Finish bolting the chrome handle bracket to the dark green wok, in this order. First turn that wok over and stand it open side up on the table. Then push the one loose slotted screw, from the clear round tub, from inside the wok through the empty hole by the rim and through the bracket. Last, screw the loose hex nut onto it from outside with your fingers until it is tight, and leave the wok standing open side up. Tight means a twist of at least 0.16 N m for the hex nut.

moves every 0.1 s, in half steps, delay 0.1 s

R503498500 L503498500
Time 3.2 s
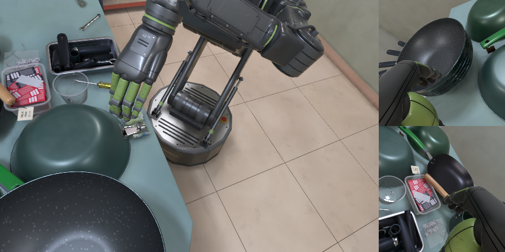C557 R421608437500600500451500413096t515488623i521606624m504606625r487607622l472604602e448570532 L486603332500600500550500587096t515512623i521394624m504394625r487393622l472396602e571583354

hold
L501500502502500503500
L498502507506500505500
L496506511510498507500
L494508515514498509500e506504498
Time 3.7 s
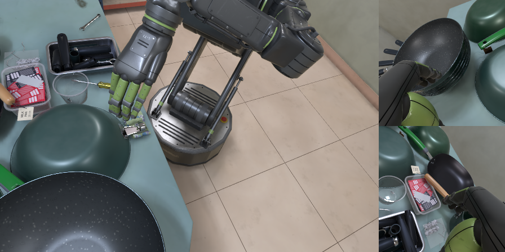C557 R421608437500600500451500413096t515488623i521606624m504606625r487607622l472604602e448570532 L485603333497600503550499587096t515512623i521394624m504394625r487393622l472396602e571584354

L493508520520498513500e508502497
L491508524524496515500e508504497
L487510530529494518500e509510496
L485508534533492520500e511512494
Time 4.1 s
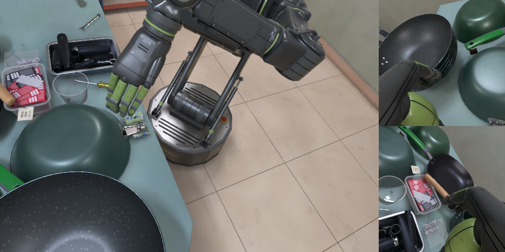C557 R421608437500600500451500413096t515488623i521606624m504606625r487607622l472604602e448570532 L483606339487597519548489587096t515512623i521394624m504394625r487393622l472396602e572585353

L486506538538492521500e512514493
L485502544544490522500e512516493
L485496546550488523500e512516493
L485488546554486525500e517518492
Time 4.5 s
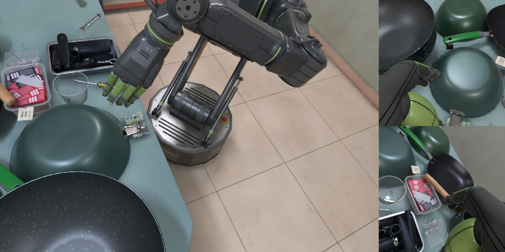C557 R421608437500600500451500413096t515488623i521606624m504606625r487607622l472604602e448570532 L478606349471583547545469584096t515512623i521394624m504394625r487393622l472396602e575588352

L488482547560484523500e520520493
L492476546566482521500e520520493
L493466543572480519500e520524493
L496458538578478517500e520524493
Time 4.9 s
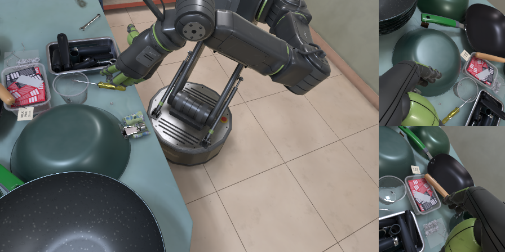C557 R421608437500600500451500413096t515488623i521606624m504606625r487607622l472604602e448570532 L475601360452548574542439567096t515512623i521394624m504394625r487393622l472396602e579592350

L500448530584478515500e525524494
L504442522588478511500e524524495
L507436510593478507500e526522495
L513436498598480504500e526524495
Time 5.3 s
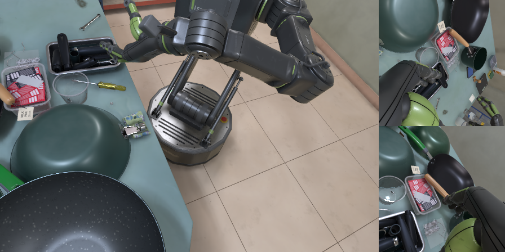C557 R421608437501600500451500413096t515488623i521606624m504606625r487607622l472604602e448570532 L474587366436491577540411523096t515512623i521394624m504394625r487393622l472396602e584597348

L516434485603482500500e528524497
Re502502499 L520438470608484496500e529530498
L525440456611488494500e528532497
L529450446614492492500e530530500
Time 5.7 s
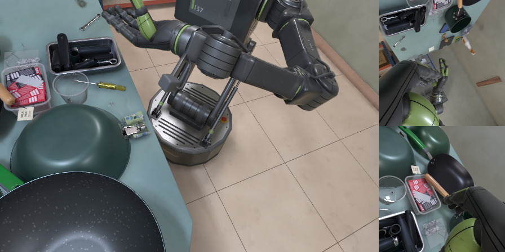C557 R421608437500600500451500413096t515488623i521606624m504606625r487607622l472604602e448570532 L477571360427444539539419456096t515512623i521394624m504394625r487393622l472396602e591603348

L531458434618496491500e534526502
L533472427620500490500e531524501
L534486422620504490500e530526503
L535500421621508491500e534524505
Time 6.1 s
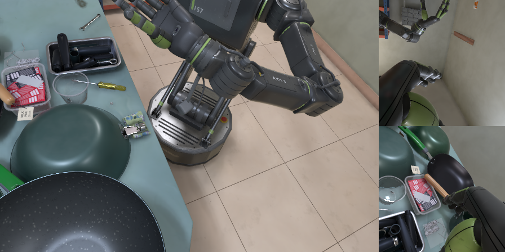C557 R421608437501600500451500413096t515488623i521606624m504606625r487607622l472604602e449570532 L482563342420443481535481408096t515512623i521394624m504394625r487393622l472396602e598608348

L538510421625512493500
L538526424625516493500
L537536429625518496500
L536542438624520499500
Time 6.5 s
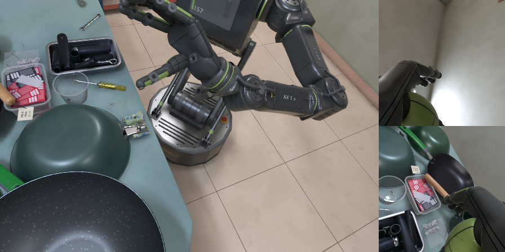C557 R421608437500600500451500413096t515488623i521606624m504606625r487607622l472604602e449570532 L490569324413485453527564428096t515512623i521394624m504394625r487393622l472396602e605614349

L536552448623520500500
L535556456620520502500
L533560467619522505500
L530562477619522508500
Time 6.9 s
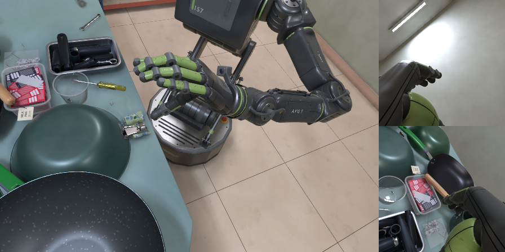C557 R421608437500600500451500413096t515488623i521606624m504606625r487607622l472604602e449570532 L496583313406523474522597506096t515512623i521394624m504394625r487393622l472396602e613618351

L526568485619520508500
L524570495618520506500e528512514
L522572503615520506500e527510512
L522572509613518507500e524510512
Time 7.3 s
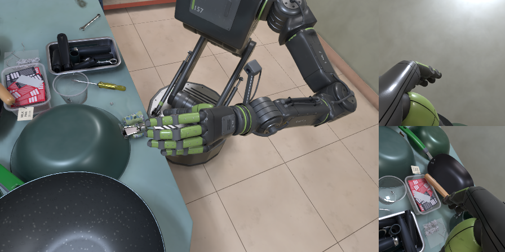C557 R421608437500600500451500413096t515488623i521606624m504606625r487607622l472604602e448570532 L502598312404525514526557578096t515512623i521394624m504394625r487393622l472396602e620621354

L519570516610514507500
L519562518605512506500
L520558523602512506500
L519550526596510505500
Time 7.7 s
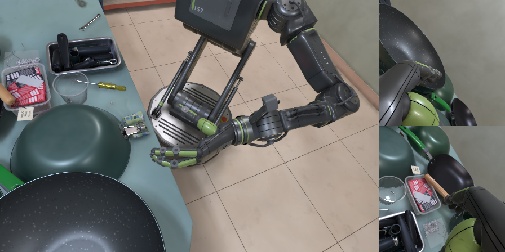C557 R421608437500600500451500413096t515488623i521606624m504606625r487607622l472604602e448570532 L506613317407499536535483592096t515512623i521394624m504394625r487393622l472396602e625624357

L517546530592510503500
L517540530587510502500
L516532528580508503500
L516528528574508502500
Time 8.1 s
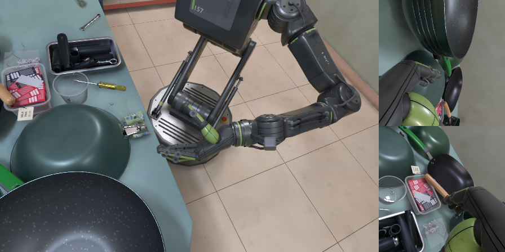C557 R421608437500600500451500413096t515488623i521606624m504606625r487607622l472604602e448570532 L510622323409473532542429556096t515512623i521394624m504394625r487393622l472396602e629627359

L516524528568508501500e517498510
L515520526562508499500
L512514523554506499500
L511512522547506499500
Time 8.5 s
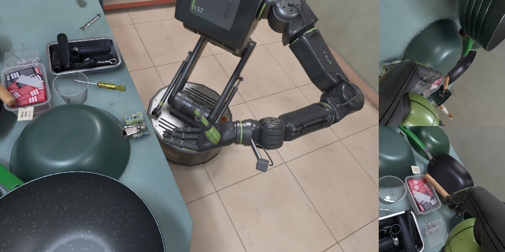C557 R421608437500600500451500413096t515488623i521606624m504606625r487607622l472604602e448570532 L513626328411460520543410512096t515512623i521394624m504394625r487393622l472396602e633627361

L512510519541506501500
L509508516536504501500
L508504514529504498500
L506502511522504499500
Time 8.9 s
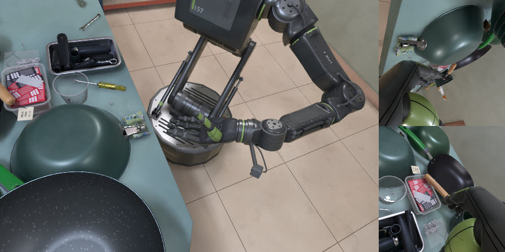C557 R421608437500600500451500413096t515488623i521606624m504606625r487607622l472604602e448570532 L516628332411456509542411482096t515512623i521394624m504394625r487393622l472396602e635628363

L503502508516502501500
L502500503508502501500
hold
L502498499500500500500
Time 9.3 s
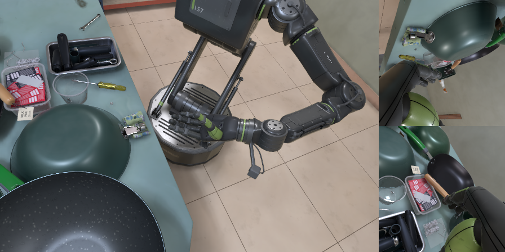C557 R421608437500600500451500413096t515488623i521606624m504606625r487607622l472604602e448570532 L517629333411455507542413473096t515512623i521394624m504394625r487393622l472396602e635628363

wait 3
Ri499500500m500495500r500499500
Ri497500500m500471496r500482501l500495503
Ri495500500m501447477r501452490l503467506
Rm502448460r502438461l507440489
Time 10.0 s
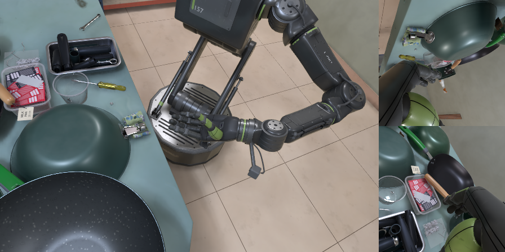C557 R421608437500600500451500413093t515488623i519606624m504586623r488594623l472600604e448570532 L517629333411455507542413473096t515512623i521394624m504394625r487393622l472396602e635628363

Ri497500500m502470456r502458450l507444460
Rr501484463l502472455
Rm500499489r501498481l501495473
Rm500500497l500502490
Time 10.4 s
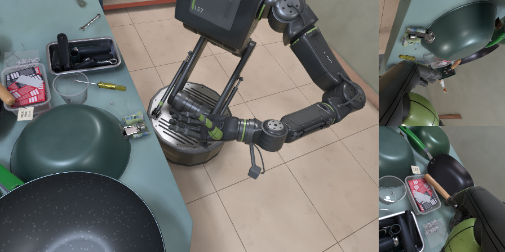C557 R421608437500600500451500413072t515488623i515605624m506544576r490540573l478538566e448570532 L517629333411455507542413473096t515512623i521394624m504394625r487393622l472396602e635628363

Rr500500495l500500496
Rr500500498l500501497e482526499
Rl501500498e465554497
Rl501500499e458564491
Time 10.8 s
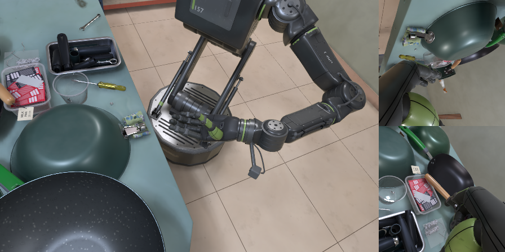C557 R421608437500600500451500413072t515488623i515605624m506544575r490540566l478539560e447572532 L517629333411455507542413473096t515512623i521394624m504394625r487393622l472396602e635628363

Re460564487
R502498499e462562483
Re466556478
Re470550477
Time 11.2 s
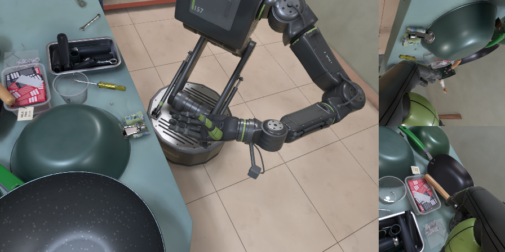C557 R421608437500600499451500413072t515488623i515605624m506544575r490540566l479539560e436590529 L517629333411455507542413473096t515512623i521394624m504394625r487393622l472396602e635628363

R502500499e475544476
Re479538478
Re484530482
Re488522487
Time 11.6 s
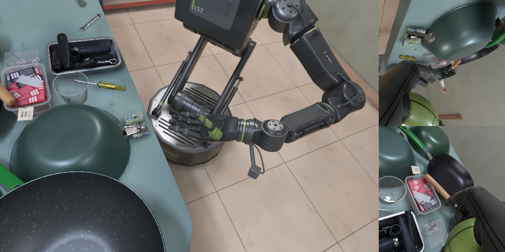C557 R421608437500600499451500413072t515488623i515605624m506544575r490540566l479539560e433597525 L517629333411455506542413473096t515512623i521394624m504394625r487393622l472396602e635628363

hold
Re491512492
hold
R502498499e491510492
